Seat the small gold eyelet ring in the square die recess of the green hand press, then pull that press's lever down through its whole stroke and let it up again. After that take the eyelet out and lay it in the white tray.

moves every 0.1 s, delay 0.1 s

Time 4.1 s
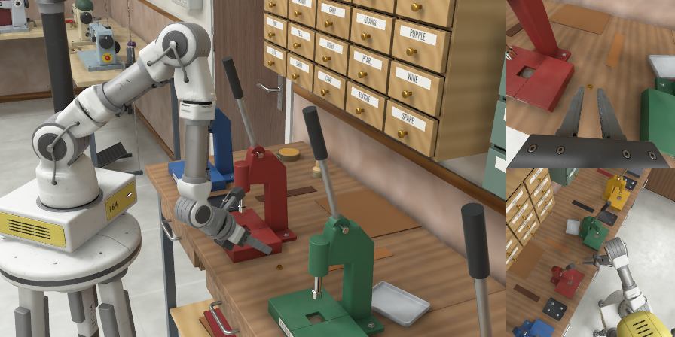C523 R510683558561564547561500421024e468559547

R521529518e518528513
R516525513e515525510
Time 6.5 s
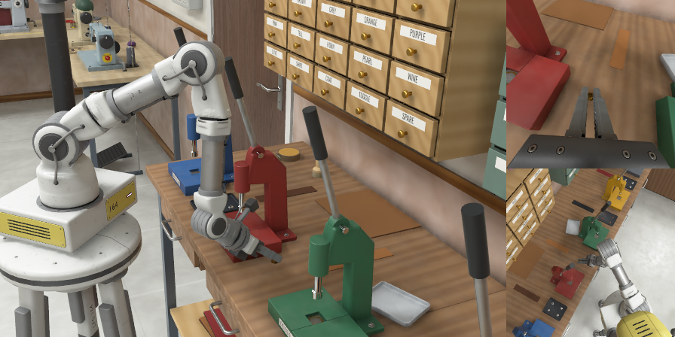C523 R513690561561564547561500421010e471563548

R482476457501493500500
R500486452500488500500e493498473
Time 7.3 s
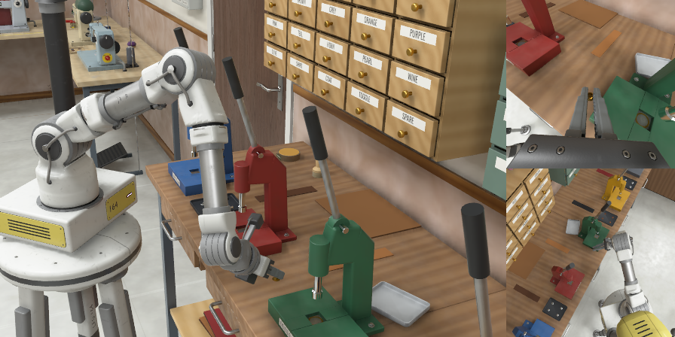C523 R516682527544564563582500442010e470569530

R518499445499490500500
R516499444499492500500e501538469
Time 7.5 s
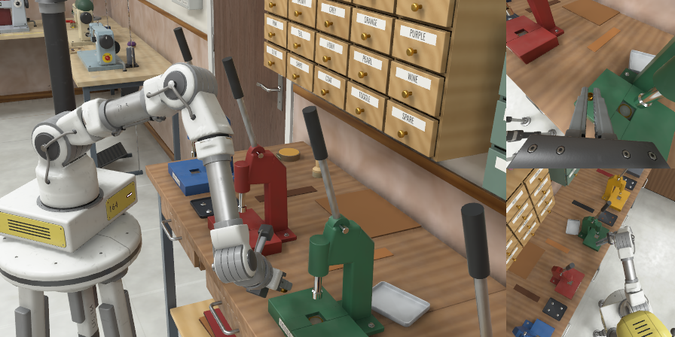C523 R520682517539564566586500449010e471576524

R516499445500493500500e498542468
R518500454500494499500
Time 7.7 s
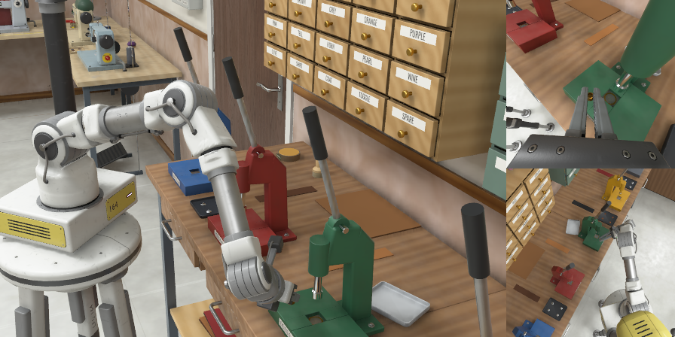C523 R523682506534564568589500455010e471583518

R521502468500494499500
R520505494
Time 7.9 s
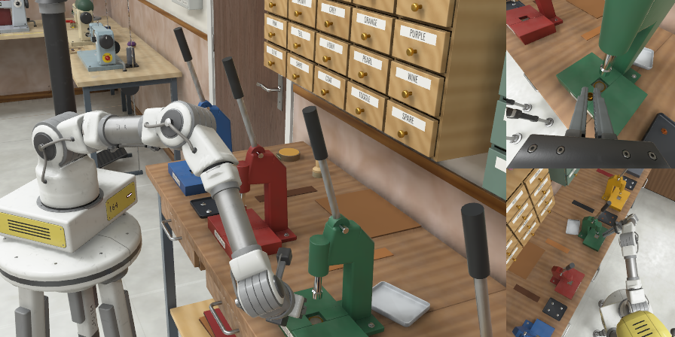C523 R525682496531564570591501459010e470591511

R516508516
R510505520
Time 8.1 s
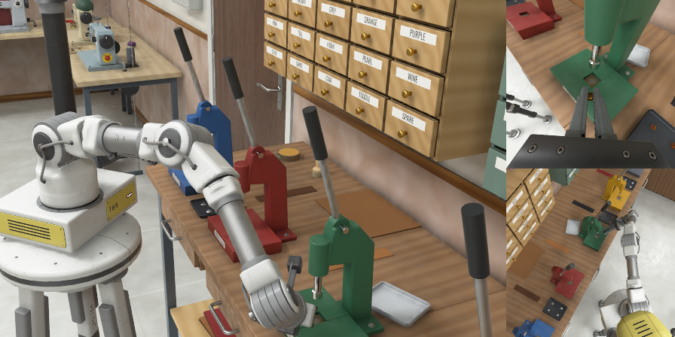C523 R529683493529564571592501462010e470598508

hold
hold
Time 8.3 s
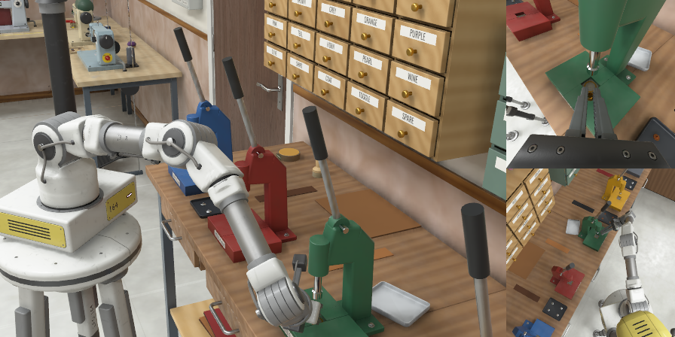C523 R532684497529564571592500462010e471597511

hold
hold
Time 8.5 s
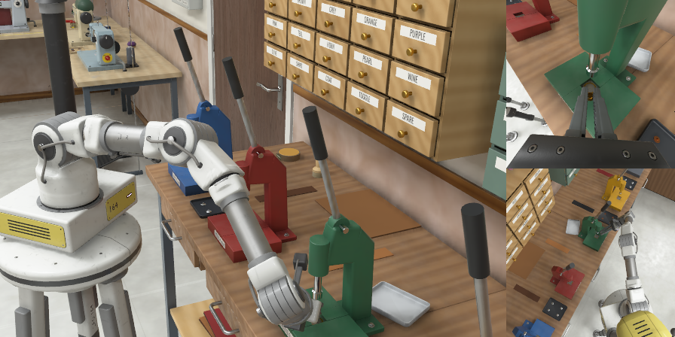C523 R532684498530564571592500461010e471597511

R503504508500499500500
R506509516
R508513521
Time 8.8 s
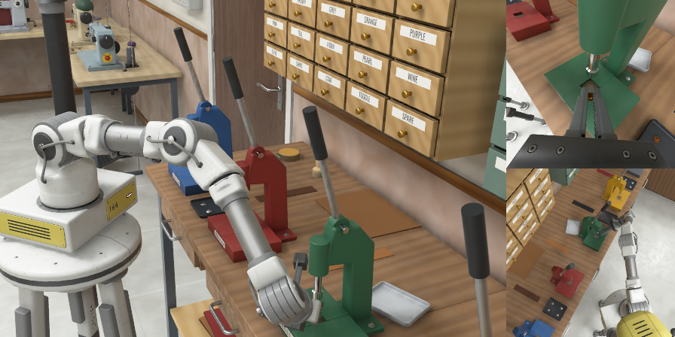C523 R532684498530564571592500462010e471597511

R506513517
R504512511
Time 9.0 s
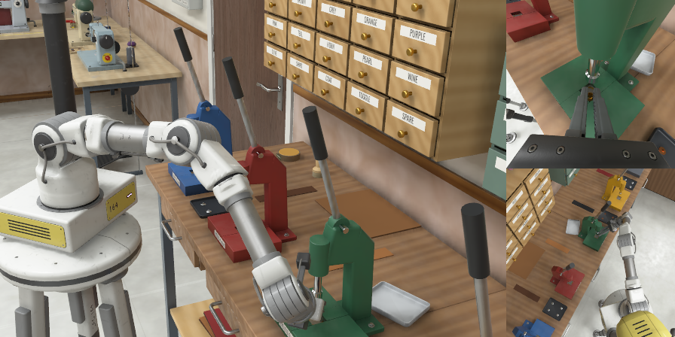C523 R534687503529564571593500462010e473598514

R503512506
R501509502
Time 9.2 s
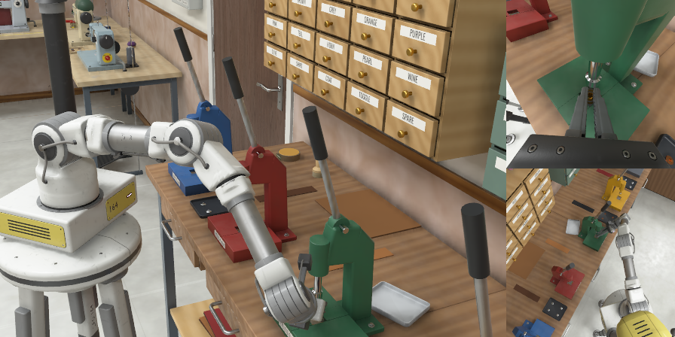C523 R534689505529564571593500462010e473598514

R500507500
hold
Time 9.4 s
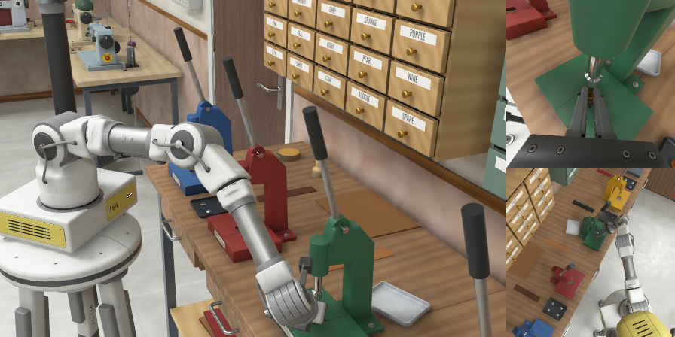C523 R535691505529564571593500462010e474600514

hold
R500501500499500500500
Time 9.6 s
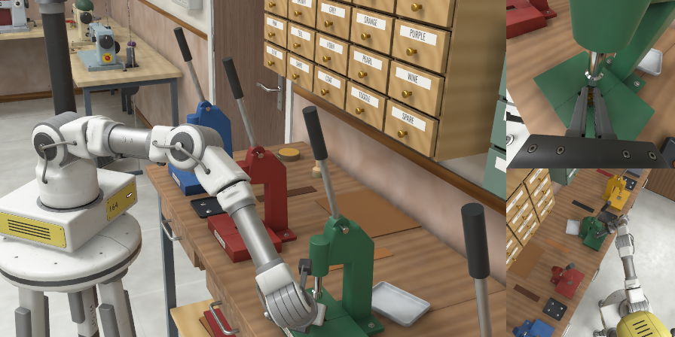C523 R535692505529564571593500462010e474600514

hold
hold
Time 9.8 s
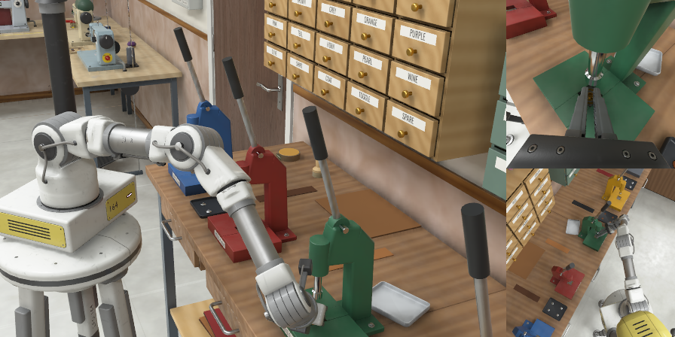C523 R535692505529564571593500462010e474600514

R500501500500500500504
hold
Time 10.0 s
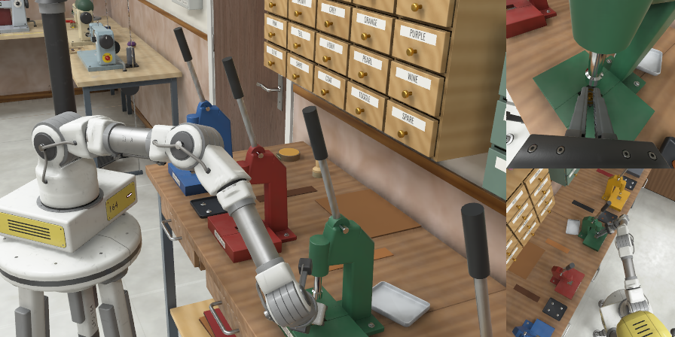C523 R535692505529564571593500462010e474600514

hold
hold
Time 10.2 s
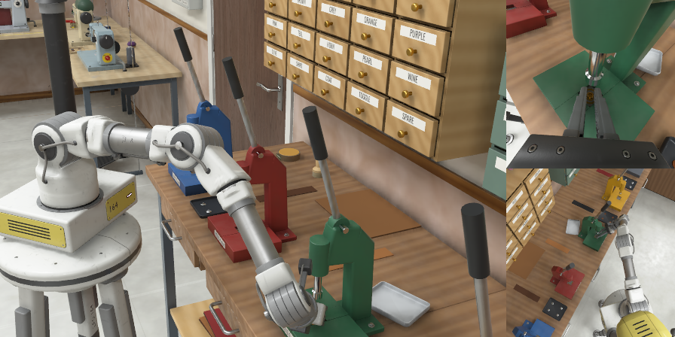C523 R535692505529564571593500462013e474600514

R499495499
R498486496e500491503
R496477488
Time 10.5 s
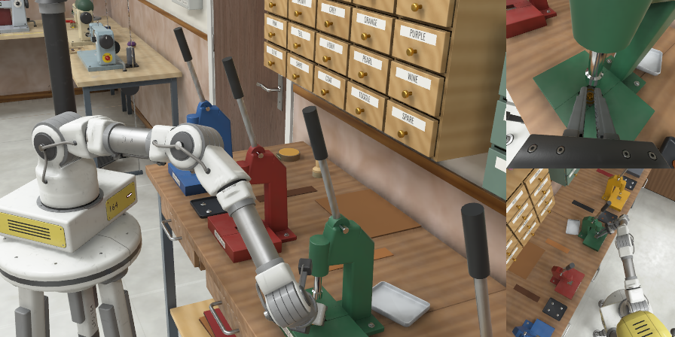C523 R535692505529564571593500462014e474600514

R492476479
R491482476
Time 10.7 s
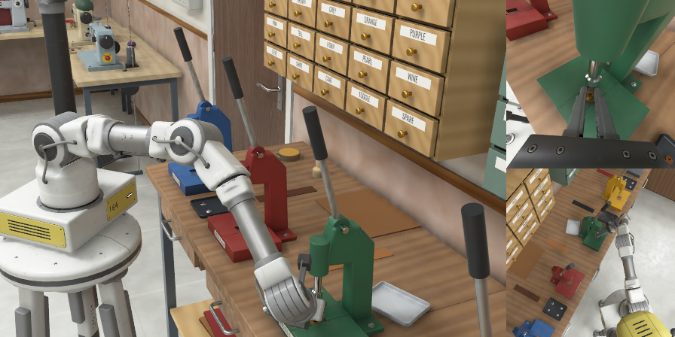C523 R534686503529564571593500462014e473596513

R494491486
hold
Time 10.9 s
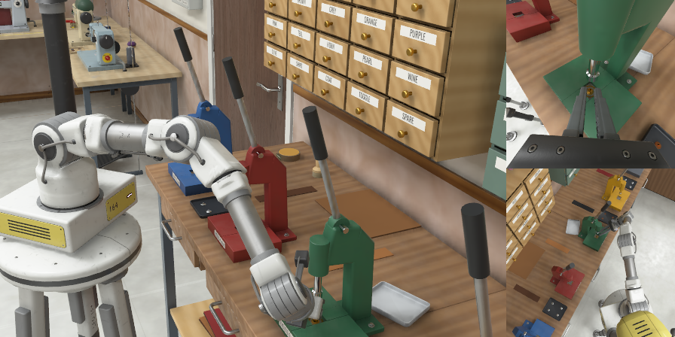C523 R532684499529564571593500462014e472596512

hold
R496487490500500500540
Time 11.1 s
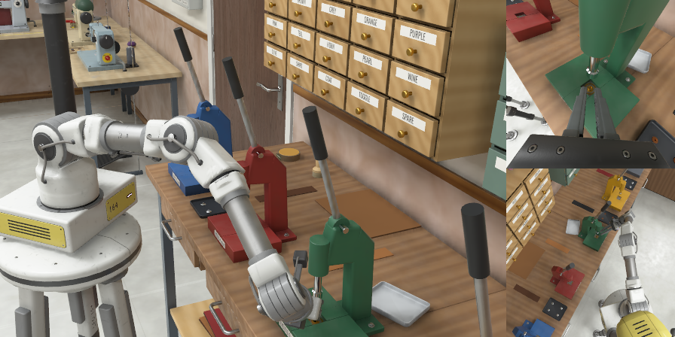C523 R532683498529564571593500462014e471596511

R492473480500499500540
R489458472498498499540
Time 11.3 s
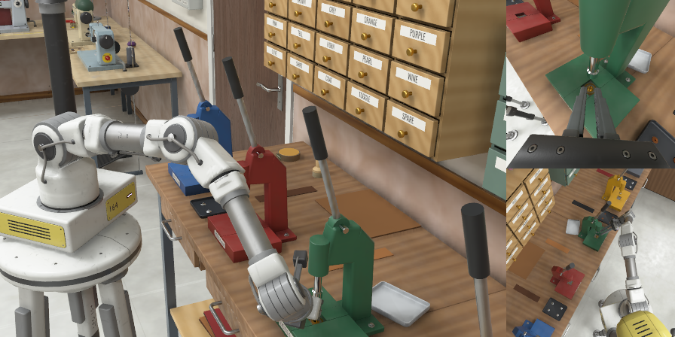C523 R531680496529564571593500462021e470594510

R489452473497496498532
R490446478494492496500
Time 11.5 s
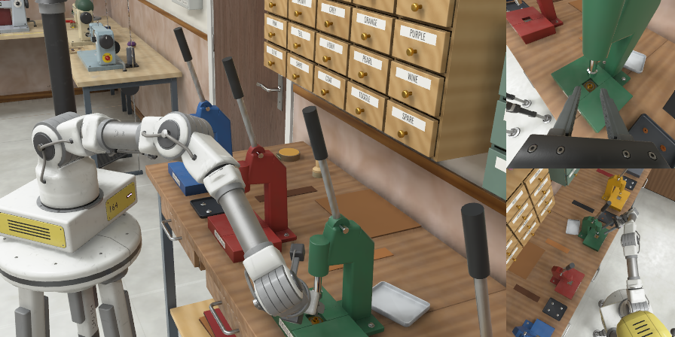C523 R528672490528565570593499464050e468590508

R491444483492489494500e493473504
R494442490490486493500
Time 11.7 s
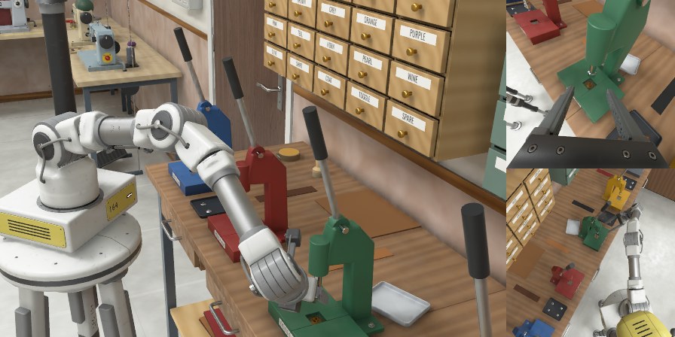C523 R527664487527567570594496467061e466587508

R496443494489485493500
R498445495488485492500
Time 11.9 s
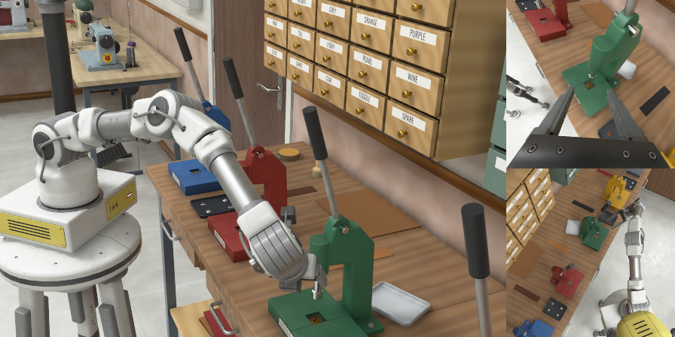C523 R525653485524570567597489476061e465581510

R500446497487485492500
R504446499486485493500
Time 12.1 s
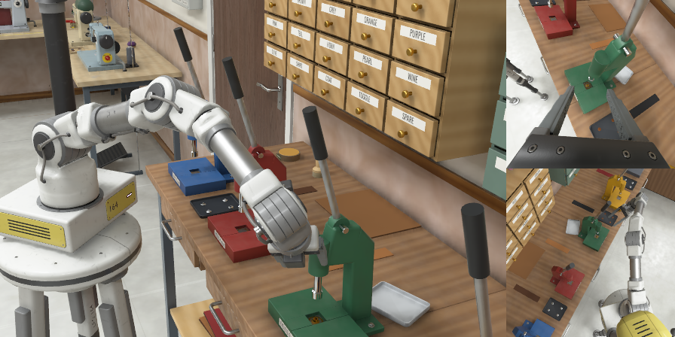C523 R525642483521574564598483487061e464576511

R507447501485487494500
R512449502485488493500
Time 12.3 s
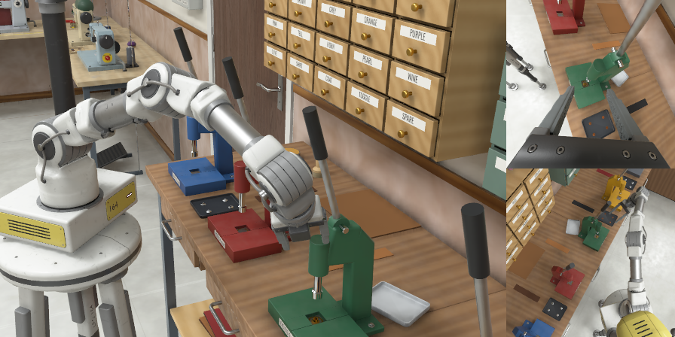C523 R525632483519579558597478499061e463571514

R515449505484488493500
R517451506484488493500
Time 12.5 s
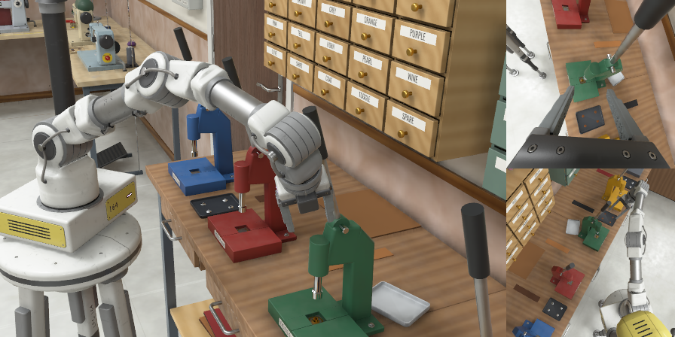C523 R527621483518584551596474509061e462566517

R518451508483489494500
R515454514484490494500
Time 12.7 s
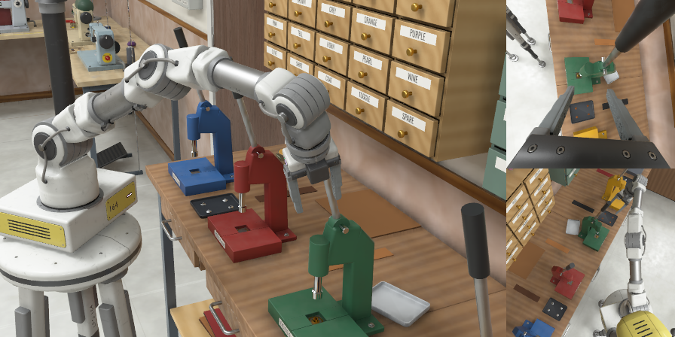C523 R531612484518588543594471520061e461564519

R510459521486492495500
R501470529491495496500e493469540
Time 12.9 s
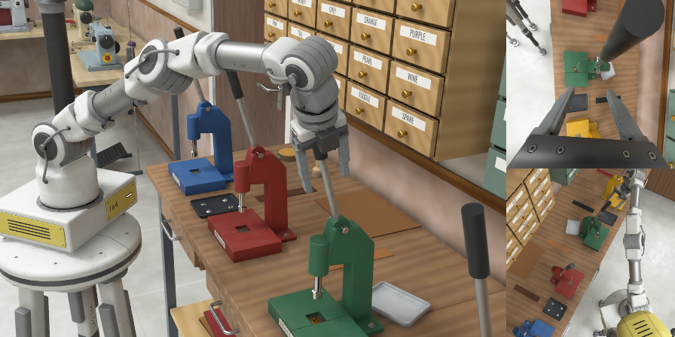C523 R534603486518592534591471530061e461562522

R492483534496497498500
R487493535
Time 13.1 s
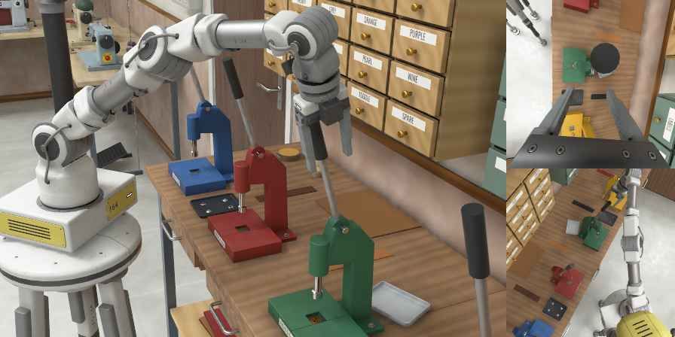C523 R535596492520594528589471536061e460556529

R486497532
R491499520
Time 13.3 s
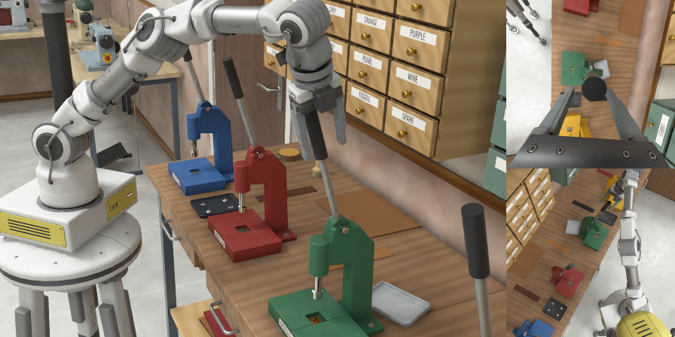C523 R532594499520594528588470537061e457549538

R496500509
hold
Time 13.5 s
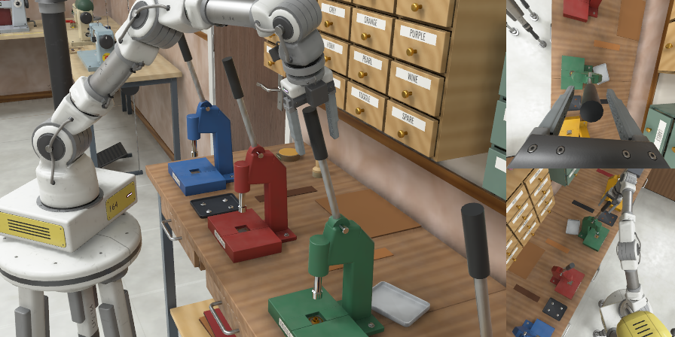C523 R530594504520594528588470537061e454545543

R500500499500500500460
R500500500499500500460
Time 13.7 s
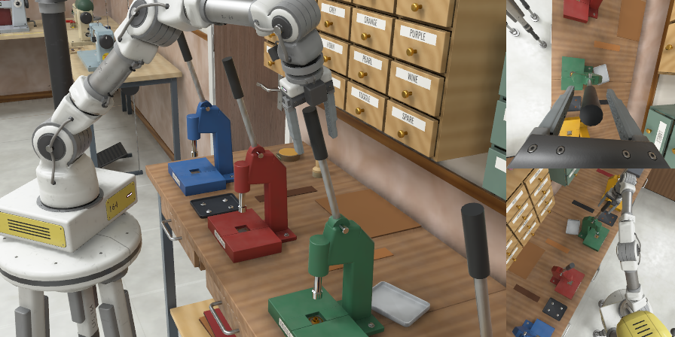C523 R530594504520594528588470537061e454545543

R500500500500500500460
R500500500500500500463
